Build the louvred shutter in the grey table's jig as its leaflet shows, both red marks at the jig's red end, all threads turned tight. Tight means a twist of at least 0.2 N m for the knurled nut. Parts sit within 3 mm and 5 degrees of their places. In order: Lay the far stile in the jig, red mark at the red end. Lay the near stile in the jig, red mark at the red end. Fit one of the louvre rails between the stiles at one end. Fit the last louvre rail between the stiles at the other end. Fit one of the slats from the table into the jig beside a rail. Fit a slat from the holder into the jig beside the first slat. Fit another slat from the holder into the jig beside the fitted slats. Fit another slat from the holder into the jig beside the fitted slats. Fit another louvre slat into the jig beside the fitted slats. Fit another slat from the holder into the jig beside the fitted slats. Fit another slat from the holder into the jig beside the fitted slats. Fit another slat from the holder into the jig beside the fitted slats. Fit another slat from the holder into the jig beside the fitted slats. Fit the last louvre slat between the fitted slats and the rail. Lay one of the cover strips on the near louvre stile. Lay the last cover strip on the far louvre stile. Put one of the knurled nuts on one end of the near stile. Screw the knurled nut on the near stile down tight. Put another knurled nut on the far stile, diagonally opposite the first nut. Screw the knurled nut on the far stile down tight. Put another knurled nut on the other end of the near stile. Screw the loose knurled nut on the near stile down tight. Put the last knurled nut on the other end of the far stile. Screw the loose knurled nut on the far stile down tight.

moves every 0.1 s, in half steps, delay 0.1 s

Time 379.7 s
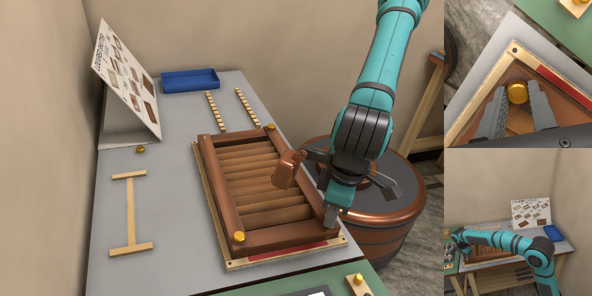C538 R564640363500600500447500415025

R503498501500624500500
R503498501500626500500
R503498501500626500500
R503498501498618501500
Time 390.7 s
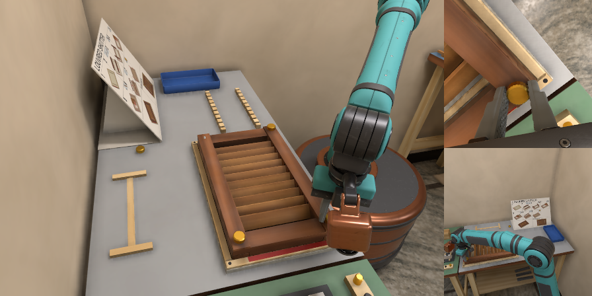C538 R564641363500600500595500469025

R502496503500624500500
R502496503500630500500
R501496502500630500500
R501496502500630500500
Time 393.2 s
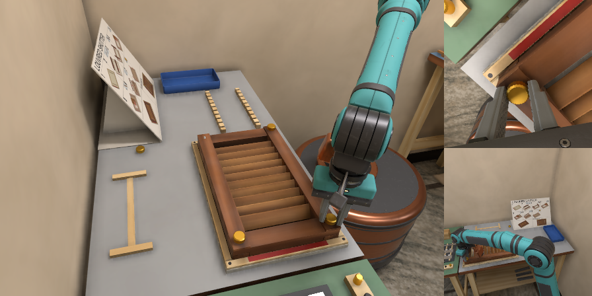C538 R564641363500600500403500525025

R501496502500502500509
hold
hold
R501494502
R501482502
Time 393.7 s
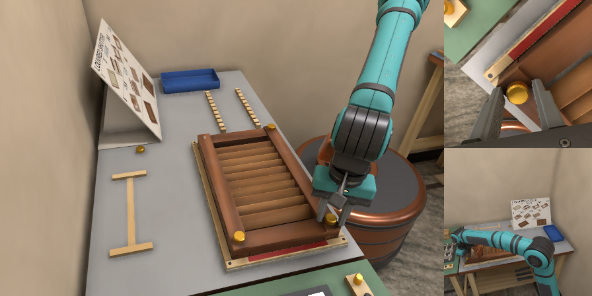C538 R564640363500600500403500525034

R498466504500498500500
R486454512498492501500
R470454520498482501500
R454470531498462501500
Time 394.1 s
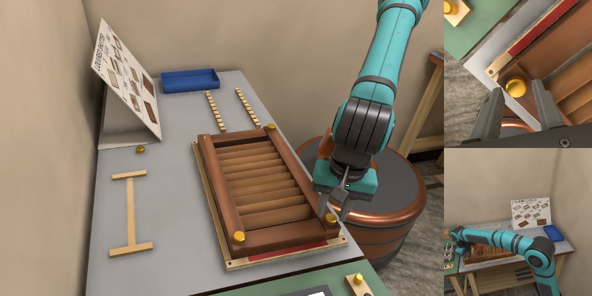C538 R563636363500600500403500524034

R441488537497444499500
R431500544497432499500
R423502547497430499504
R421504551498430501500
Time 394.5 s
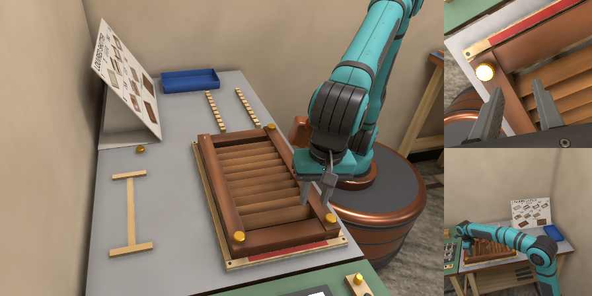C538 R552633369501600498400501492034

R418504550498430501500
R419504552497430499500
R418504550497430499500
R421504551497430499500
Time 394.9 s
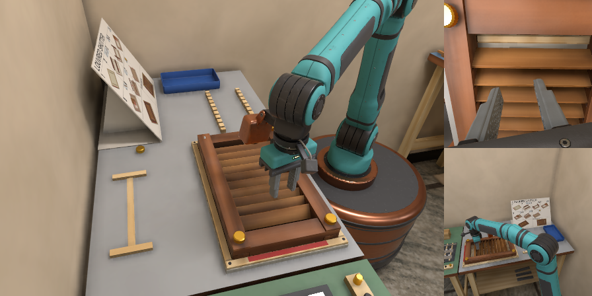C538 R537634378502600498414501448038

R421504551497430499500
R419506552497430499500
R419506552497430499500
R419504552500430500500
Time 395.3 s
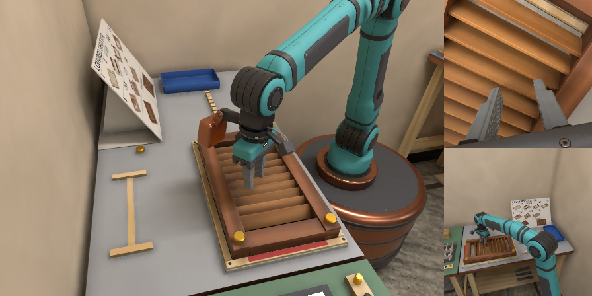C538 R522635388505600497447500415038

R419504552500428500500
R419504552499428498500
R419504552499430498500
R419504552501430497500
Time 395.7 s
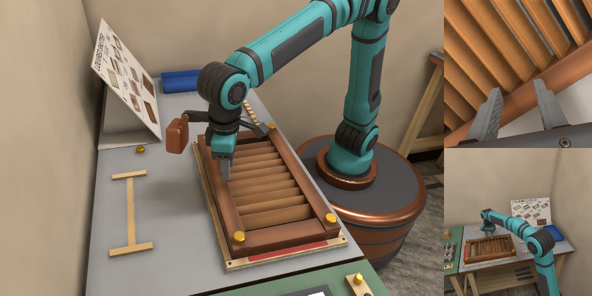C538 R506637397507600499491500400038

R419506552502430499500
R418506553502430499500
R418504553502430499500
R420504554501430497500
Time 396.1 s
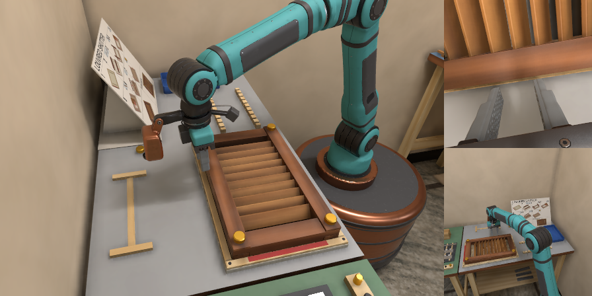C538 R491638407508600503536500407038

R419504552502430499500
R419504552502430499500
R418504553502428499500
R416504554502430499500
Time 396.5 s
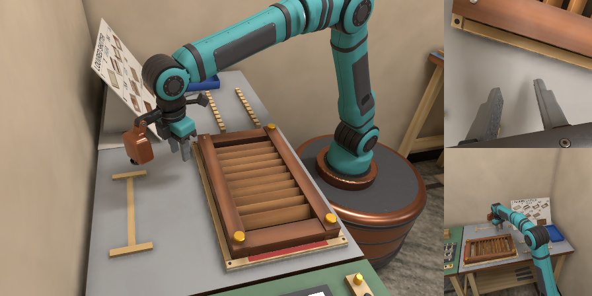C538 R475640416507599508574500432038

R418506553503430501500
R416504551503430501500
R418504550503430501500
R423504550504434499500
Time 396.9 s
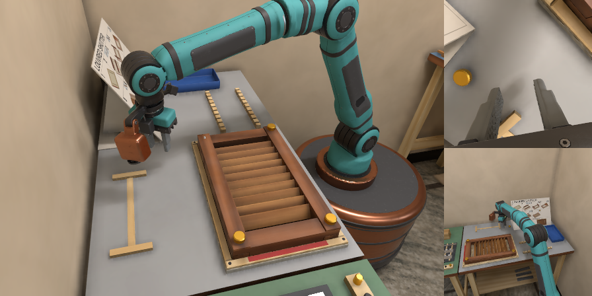C538 R459641426503599511596500473038

R432504543503442501500
R450506533503458501500
R467506522501472502500
R485504510
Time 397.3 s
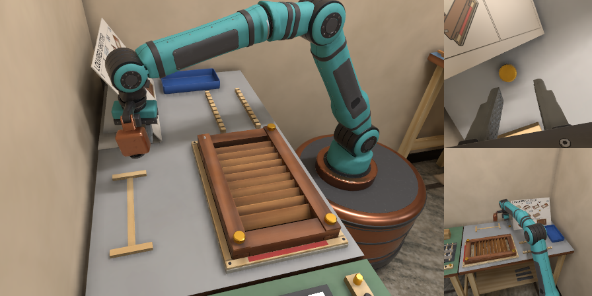C538 R446642434499599513599500510038

R494500506
R501496504500500500500
hold
R501496502
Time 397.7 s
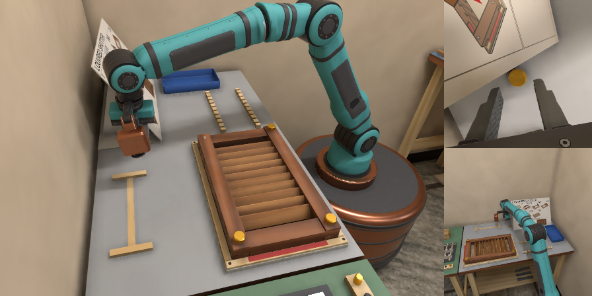C538 R444643435498599514599500516038

R501498502
R501506502
R501514504
R502522506
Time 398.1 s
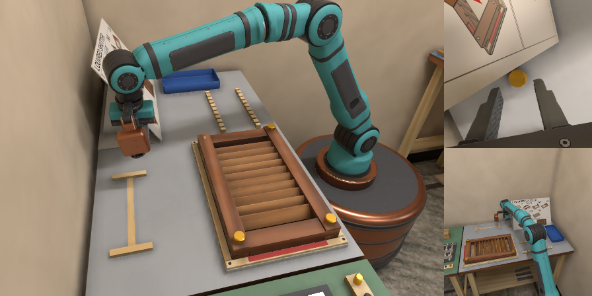C538 R444644435498599514599500516038

R500526507
R500528507
R500526507
R502524506
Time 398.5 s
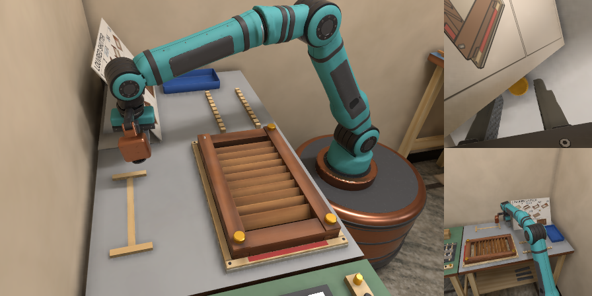C538 R443650436498599514599500516038

R502520506
hold
R501502502
hold
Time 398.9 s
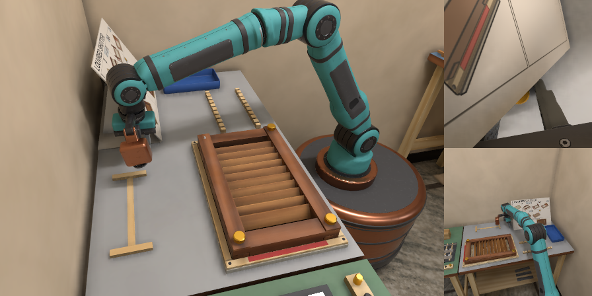C538 R443653436498599514599500516038

R501496502500500500462
hold
R501498502
hold
R503488501
R503474501
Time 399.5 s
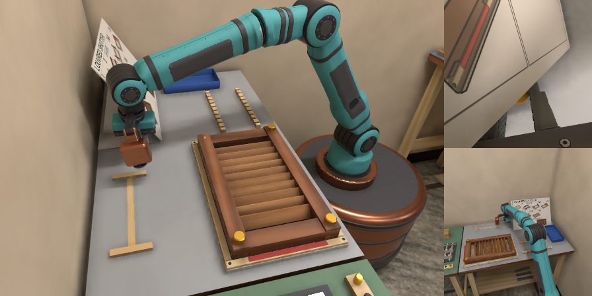C538 R443653437498599514599500516025

R514454500498502501500
R533438499500506500500
R560430500500512500500
R584430504500518500500
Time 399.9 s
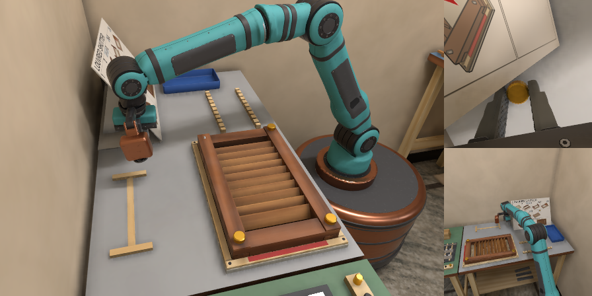C538 R446647436498599514599500515025

R604440505500524500500
R614450505500526500500
R619464505500526500500
R620480506499526498500
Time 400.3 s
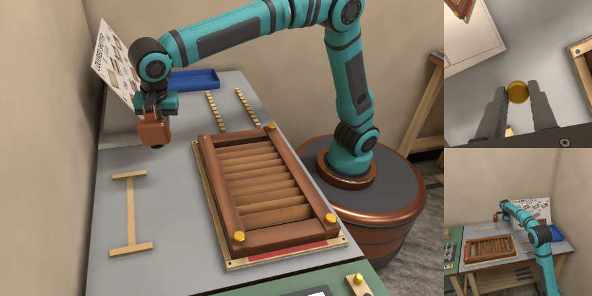C538 R464636436499599514600500501025

R617492506499526498500
R608500507499524498500
R585508505500518500500
R553518503500512500500
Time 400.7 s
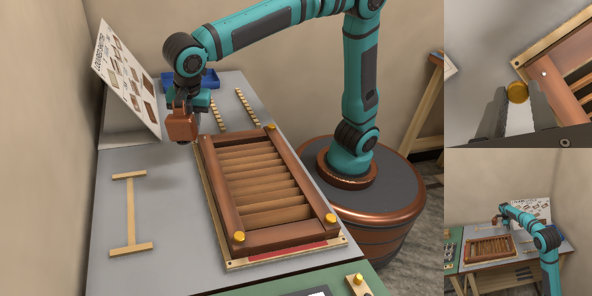C538 R485634437502599514599500484025

R523520502
hold
R504500502
hold
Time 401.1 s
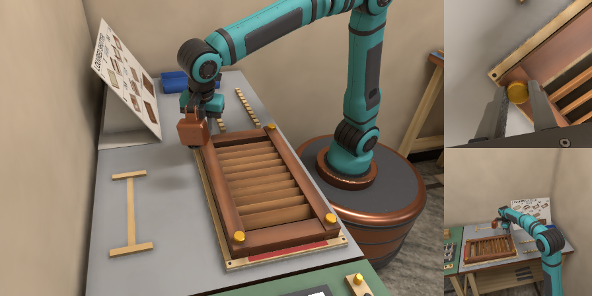C538 R492637437503599514598500479025

hold
hold
R499500503
R499502503499500498500
R501506502
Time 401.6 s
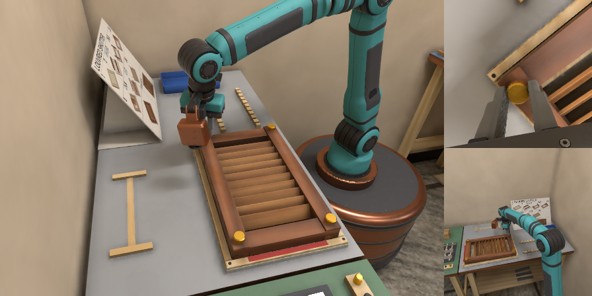C538 R492637437503599514598500479025

R501506502
R502504503
R502502503500504500500
R502502503500528500500
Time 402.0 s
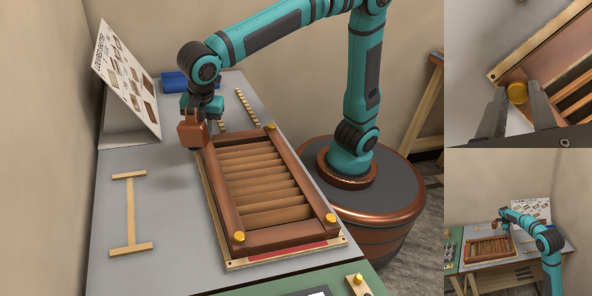C538 R492639437504599513598499479025

R501500502500552500500
R501498502500570500500
R501498502500574500500
R501498502500574500500
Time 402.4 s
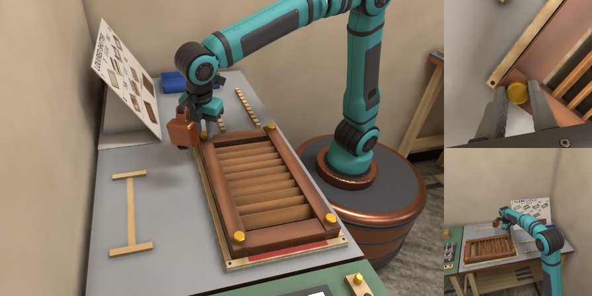C538 R492639437507599512588499453025

R501498502500574500500
R501498502500574500500
R501498502500570500500
R501498502500546500500
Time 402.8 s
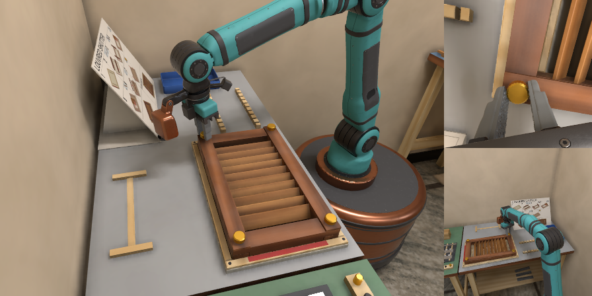C538 R492639437512599507556499417025

hold
R501498502500504500500
hold
hold
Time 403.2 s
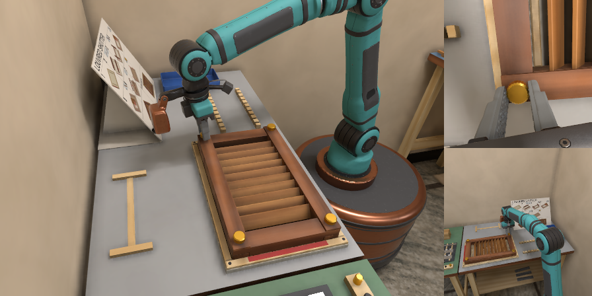C538 R492639437513599505537499407025

R501498502500500500510
R501498502500500500507
hold
hold
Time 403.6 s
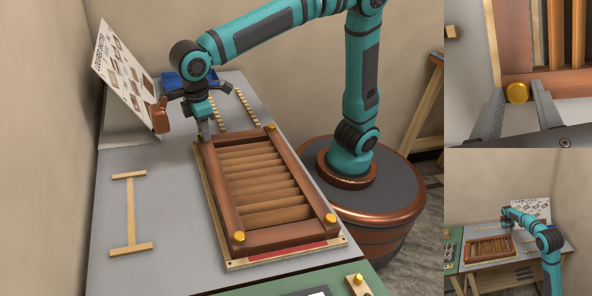C538 R492639437513599505537499407032

R501496502498492501500
R501498502498452504500
R502498503496408508500
R504498502494380509500
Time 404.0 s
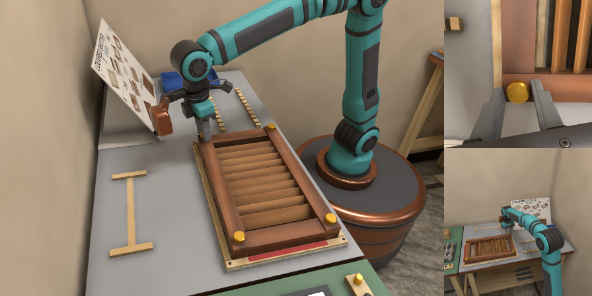C538 R492640437511599506554499416032

R502496503493374507500
R501496502491374504500
R501498502489376502500
R501498502490380499500
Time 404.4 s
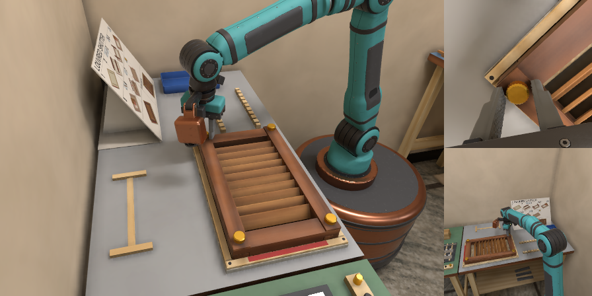C538 R492639437501600506598500481032

R502498503492380498500
R501496502493380497500
R501496502496378498500
R501496502497376499500
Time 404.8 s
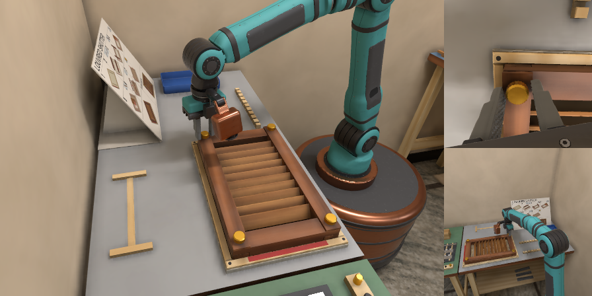C538 R492640437500600501582500557032

R501498502499374498500
R501498502500374500500
R501498502500374500500
R501498502500388500468
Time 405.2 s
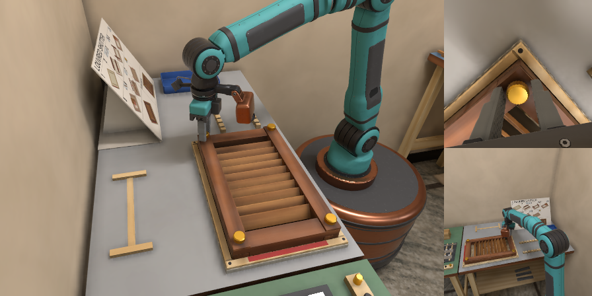C538 R492640437500600500514500599032

R502496503502430499500
R501498502502470499500
hold
R501498502501514502500
